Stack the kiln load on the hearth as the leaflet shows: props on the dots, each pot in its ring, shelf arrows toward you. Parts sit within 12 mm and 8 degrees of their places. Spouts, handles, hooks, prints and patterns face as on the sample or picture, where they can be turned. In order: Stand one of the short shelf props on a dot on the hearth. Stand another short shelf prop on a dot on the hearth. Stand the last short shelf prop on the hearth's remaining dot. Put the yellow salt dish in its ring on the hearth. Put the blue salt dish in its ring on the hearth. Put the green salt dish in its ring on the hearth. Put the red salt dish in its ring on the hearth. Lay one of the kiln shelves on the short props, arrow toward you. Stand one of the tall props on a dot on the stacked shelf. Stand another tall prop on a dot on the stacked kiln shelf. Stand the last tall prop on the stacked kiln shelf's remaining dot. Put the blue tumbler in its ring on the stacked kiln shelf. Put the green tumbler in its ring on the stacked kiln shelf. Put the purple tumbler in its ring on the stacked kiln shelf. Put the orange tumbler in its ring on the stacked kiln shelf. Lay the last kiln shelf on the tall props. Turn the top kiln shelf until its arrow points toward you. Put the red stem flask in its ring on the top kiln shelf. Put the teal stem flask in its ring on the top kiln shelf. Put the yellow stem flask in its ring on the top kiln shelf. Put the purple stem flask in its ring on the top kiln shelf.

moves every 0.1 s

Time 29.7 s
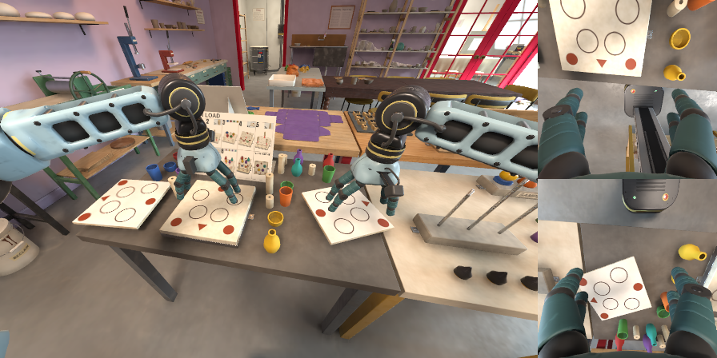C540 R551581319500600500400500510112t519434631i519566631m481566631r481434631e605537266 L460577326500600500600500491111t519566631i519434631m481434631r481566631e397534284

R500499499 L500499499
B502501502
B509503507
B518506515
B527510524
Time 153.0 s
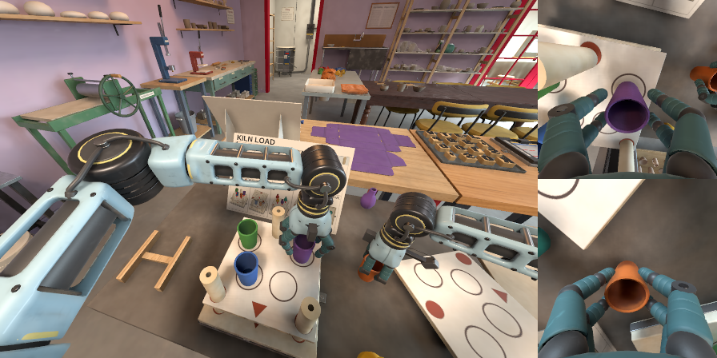C540 R567625302500600500442500418027t519478630i519521631m481522630r481478631e619557248 L518600304500600500600500490053t519535631i519466631m481466631r481534631e441541300

Rm500480493
Ri500482493r500519493 Lr500501500
R499497499 L499498499
R499489499m500482494 L499489499
R498478499e499491500 L498477500
R496461499 L492464502
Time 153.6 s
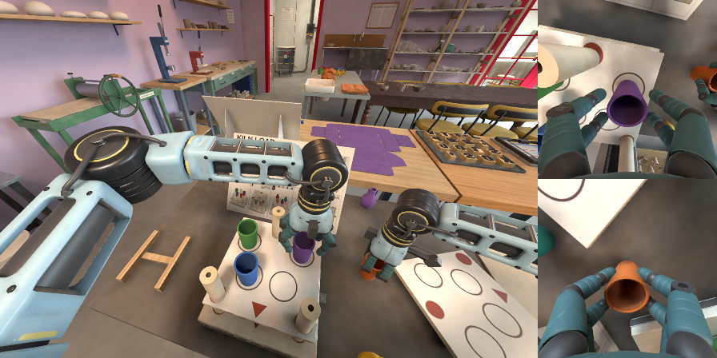C540 R567622302500600500442500418025t519479630i519520630m481521630r481478630e619556247 L518596304500600500600500490054t518536631i519465631m481465631r481535631e441540300

R492447497 L483456505
R486439495 L468454510
R479437494 L454455516
R469439492 L443458520
R461442489 L438462522
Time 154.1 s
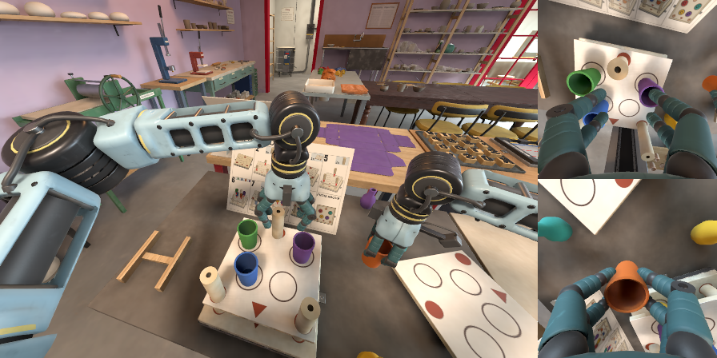C540 R560599301500600501442500418025t519479630i519520630m481521630r481478630e618550249 L503579309501600500600499491054t518536631i519465631m481465631r481535631e430534298

R454448486e480473528 L436465523
R448454484e476471531 L438468522
R443462483e470470534 L447474519
R438468482 L459480514
R435474481 L474489508
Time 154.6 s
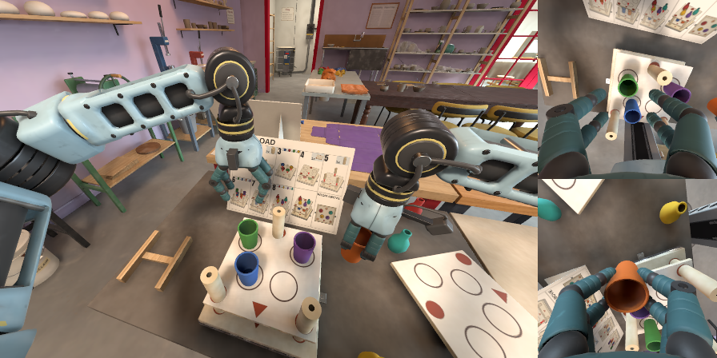C540 R540582295501600500442501418025t519479630i519520630m481521630r481478630e609538261 L482567318501600500600499491054t518536631i519465631m481465631r481535631e413533293

R433480481
R433488480
R435496481
R442506482
R449516485 L500499499
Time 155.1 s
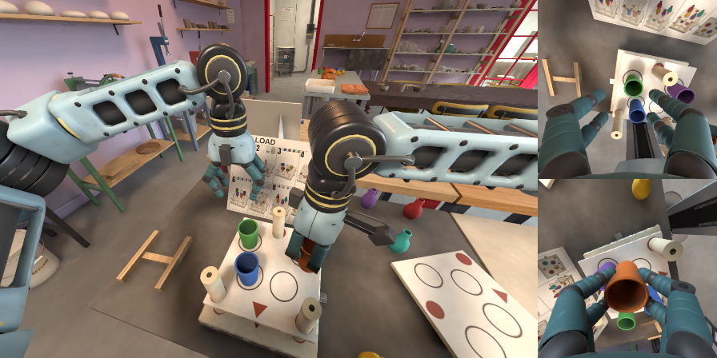C540 R515579288501600500442501418025t519479630i519520630m481521630r481478630e591530275 L480567318500600500600500490054t518536631i519465631m481465631r481535631e412533292

R461529488
R471538491
R483539494
R491535496
R496523497
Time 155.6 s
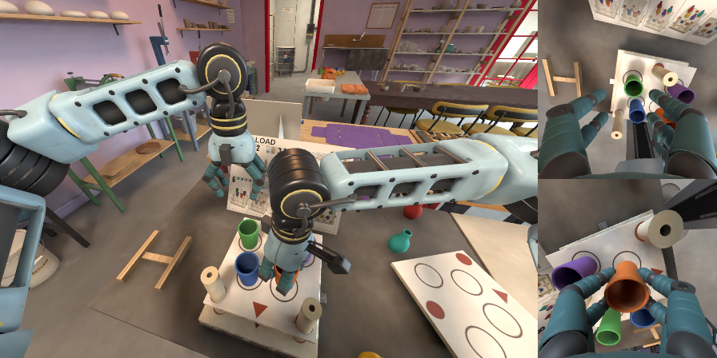C540 R505592285500600500442500418025t519479630i519520630m481521630r481478630e581532281 L480567318500600500600500490054t518536631i519465631m481465631r481535631e412533292

hold
hold
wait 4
R501500499 L501500499
R502500499
L502500498
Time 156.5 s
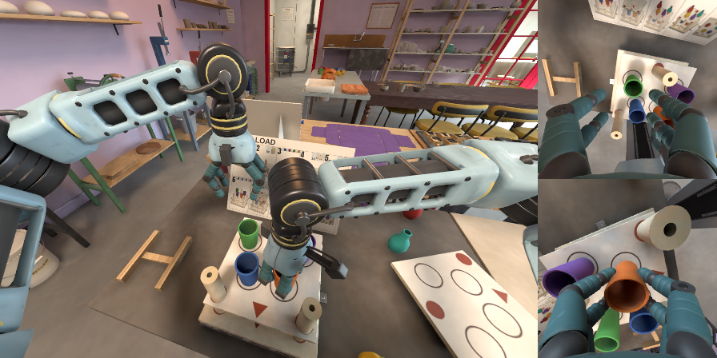C540 R505595285500600500442500418025t519479630i519520630m481521630r481478630e581534282 L481567318500600500600500490054t518536631i519465631m481465631r481535631e412533292

Ri501482493m501482494r501520493
hold
L500499499
hold
R500501499
R500506499
R500513499
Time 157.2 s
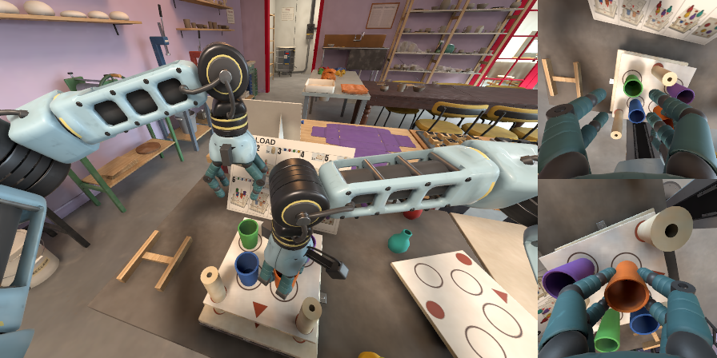C540 R505595285500600500442500418025t519479630i519520630m481521630r481478630e581534282 L481567318500600500600500490054t518536631i519465631m481465631r481535631e412533292

R500515498
R500514498t499508498i501486495m501486496r501515495
Rt500503500i500495499m500495499r500505499
R501504499t500499500i500501500m500501500r500499500
Rt500497500i500503500m500503500r500497500
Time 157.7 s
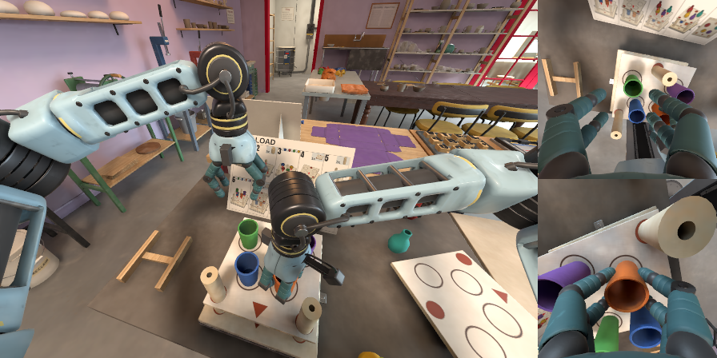C540 R505600285500600500442500418027t519478631i519521631m481522631r481477631e581536283 L481567318500600500600500490054t518536631i519465631m481465631r481535631e412533292

Rt500495500i500505500m500505500r500495500
Rt500487500i500515500m500514500r500487500
Rt499487500r500488500
Rt499493500i500509500m500508500r500492500
Rr500497500
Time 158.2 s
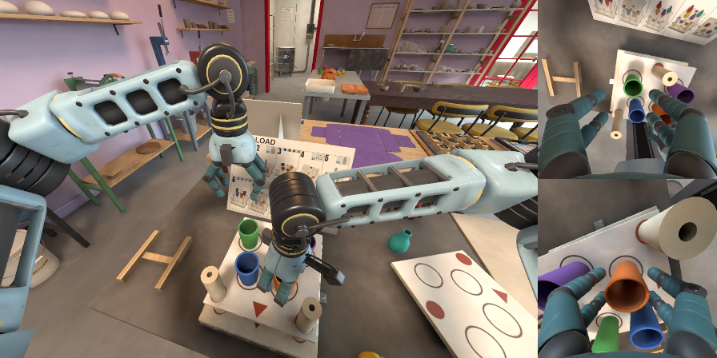C540 R505600285500600500442500418055t519464631i519535631m481535631r481465631e581536283 L481567318500600500600500490054t518536631i519465631m481465631r481535631e412533292

hold
R500498499
R500489499e499491497
R501479499e501488495
R505470501499501500500
R513467503498503501500
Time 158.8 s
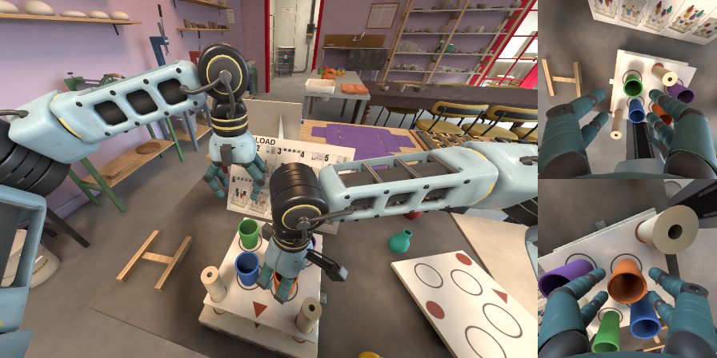C540 R506595285500600500442500419055t518464631i519535631m481535631r481465631e582533281 L481567318500600500600500490054t518536631i519465631m481465631r481535631e412533292

R529472509497505502500
R545480514495507504500t500499500i500502500m500502500r500498500 L502500499
R559490518494509505500 L510502497500499499500
R567497520493510506500 L521504495500498498500
R570502522493510506500 L537507492500496495500
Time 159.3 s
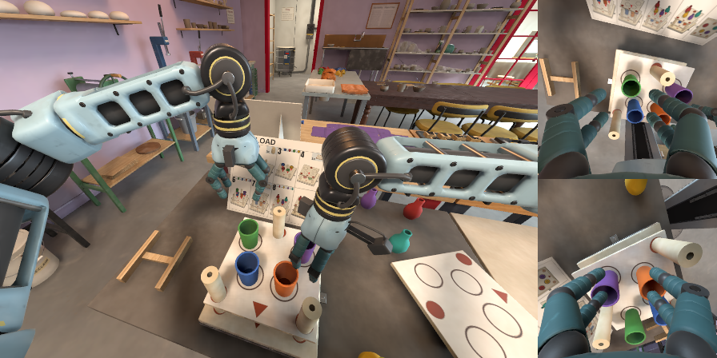C540 R522587291494600494435491425057t518464631i519537631m481536631r481463631e599536272 L483567318501600500600499491054t518536631i519465631m481465631r481535631e413533293

R571505522493510506500 L550510490500495493500
R571506522493511506500 L560512488500493491500e534500511
R571507522493511506500 L564514487500493490500e537500510
R571508522493512506500 L566514486500492489500
R571508522493512507500 L567514487500492488500
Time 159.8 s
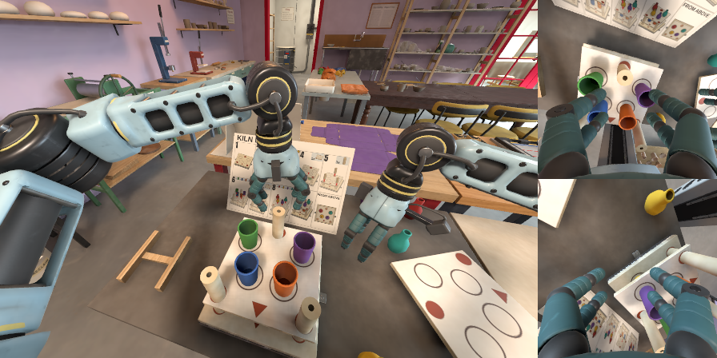C540 R550589300482597485426477437057t518464631i519537631m481537631r481463631e614545256 L505572314512599500599488500054t518536631i519465631m481465631r481535631e426533297

R571508522494512507500 L567514487501492487500
R571508522494511507500 L567515487501491487500
R570509522495511507500 L567516486501491487500
R570509521495511508500 L565518486502491487500
R569511521495512508500e501504498 L563523487502492487500
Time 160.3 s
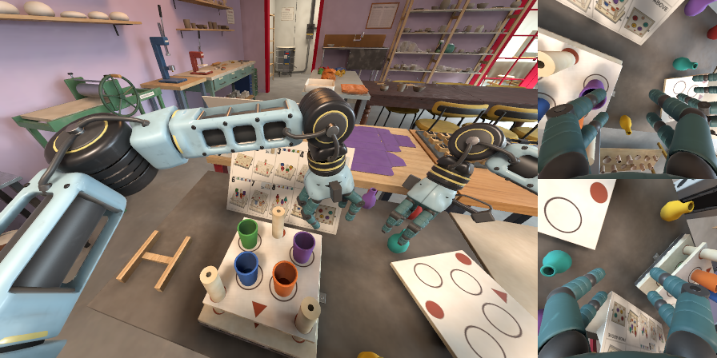C540 R578592309468593481421463451057t518464631i519537631m481537631r481463631e619551247 L533578309527596503596473511054t518536631i519465631m481465631r481535631e442535299

R569513521495511508500 L560529487503492487500
R568518521496511507500 L555536488503492487500
R565523521496510507500 L548542490503492488500
R557530518497510506500 L540547492503492489500
R546535514497509506500 L532552493503493489500
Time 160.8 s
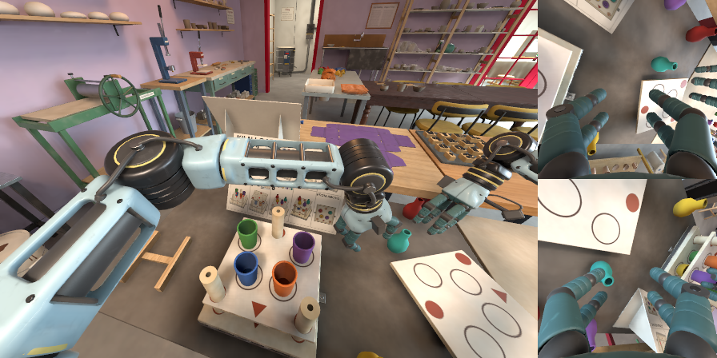C540 R604600318454587481420450466057t518464631i519537631m481537631r481463631e617553252 L555593305541591510589458520054t518536631i519465631m481465631r481535631e455542298

R531536509498507504500 L523556494503493489500
R518533505499506503500 L516558495503494490500
R508523502 L508551496502495492500
L504540497502496494500
L501524497e502510500
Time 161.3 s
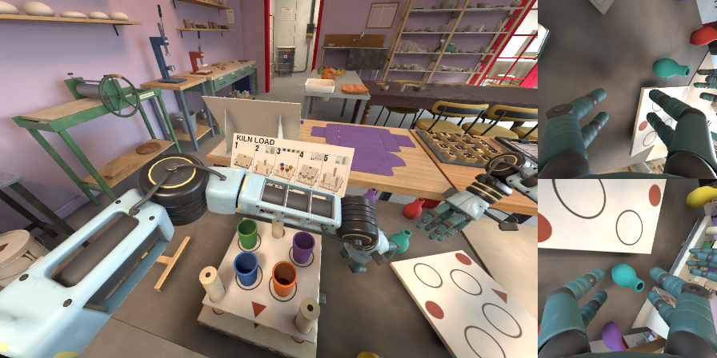C540 R613611320448584483421445473057t518464631i519537631m481537631r481463631e614558258 L562614303550585516581448526054t518536631i519465631m481465631r481535631e459551298

L499512498e501504500
Le500501500
hold
hold
hold
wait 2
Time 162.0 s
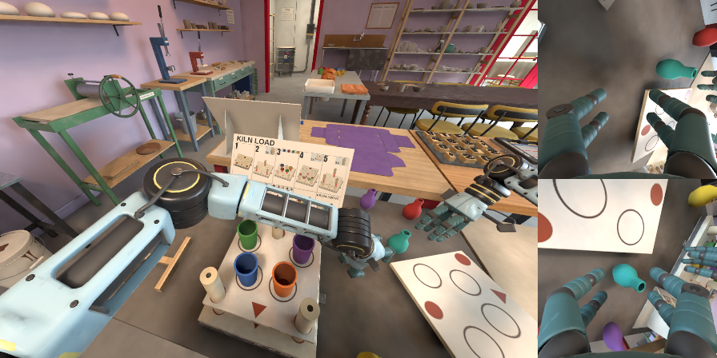C540 R613612320449584483420446473057t518464631i519537631m481537631r481463631e614558258 L562618303551584517580446527054t518536631i519465631m481465631r481535631e460553298

R497498498 L498499500
hold
hold
hold
hold
L499499499 B498496495
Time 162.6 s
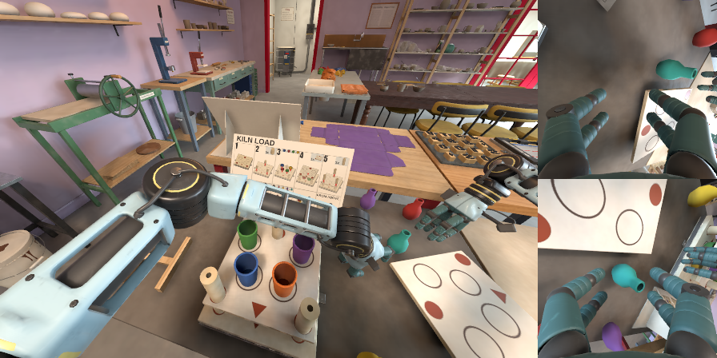C540 R613612320449584483420446473057t518464631i519537631m481537631r481463631e614558258 L562617303551584517580446527054t518536631i519465631m481465631r481535631e459553298

B492486481
B485473462
B479464449
B478462447
B482468457
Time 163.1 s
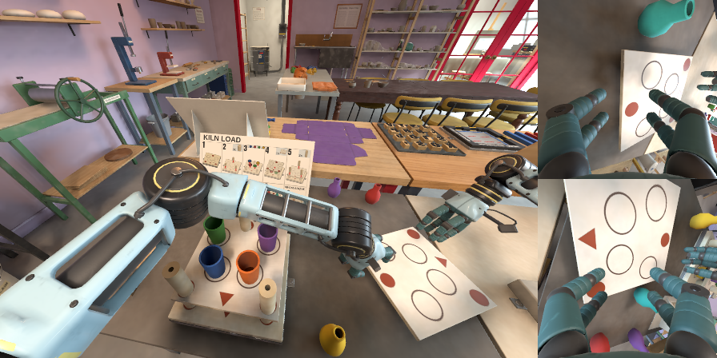C540 R613612320448584483420446473057t518464631i519537631m481537631r481463631e613558257 L562617303551584517580446526054t518536631i519465631m481465631r481535631e459552298

B490481475
hold
hold
hold
hold
